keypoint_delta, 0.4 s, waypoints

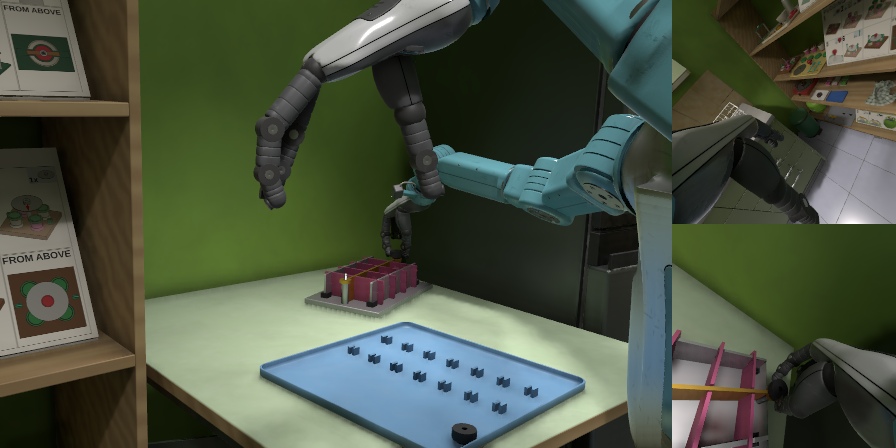R 139 326 1468, 0 100 0, -43 0 90, 5, tips 4 33 124, 26 63 126, 6 45 70. L 15 63 493, 1 100 0, 95 -1 31, 96, tips 15 12 123, 21 -106 124, 4 -106 125. Base. Camera 400, 1 18 98, 100 -3 0

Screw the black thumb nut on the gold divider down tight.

R500500500503500496499500504t497497500i502504500m500500499 L500500500 B500500500
